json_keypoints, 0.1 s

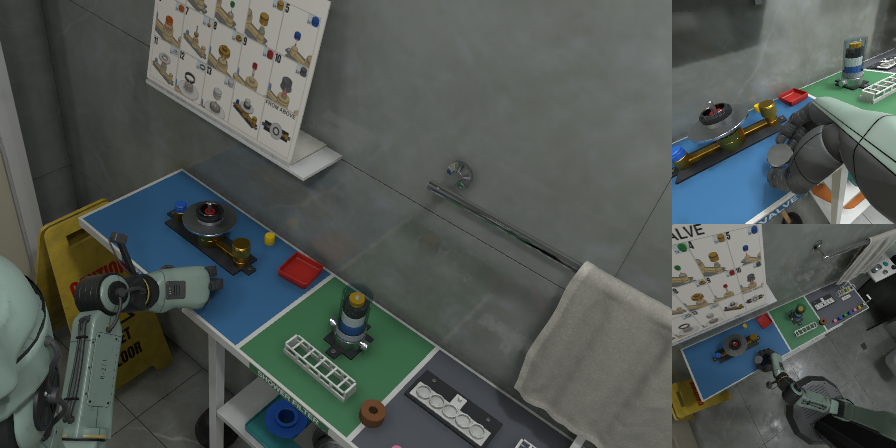R 556 325 26, 50 54 -67, 75 -66 3, 40, tips 20 23 149, 31 83 150, 8 82 150, -13 49 79. Camera 7 -450 988, 61 47 -64, 68 -72 12
{"arm": {"points": [495.1, 260.0, 106.9, 533.1, 344.9, 25.2, 578.1, 304.7, 26.8], "thumb": [19.6, 23.0, 148.6], "index": [30.9, 82.6, 150.2], "middle": [7.7, 82.3, 149.7], "ring": [-13.3, 48.7, 79.3]}}

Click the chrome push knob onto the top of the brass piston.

{"arm": {"points": [495.1, 260.1, 107.8, 539.6, 339.1, 26.3, 571.5, 310.7, 27.4], "thumb": [20.6, 39.2, 145.6], "index": [29.9, 74.0, 148.2], "middle": [7.8, 79.0, 148.2], "ring": [-13.3, 48.7, 76.3]}}
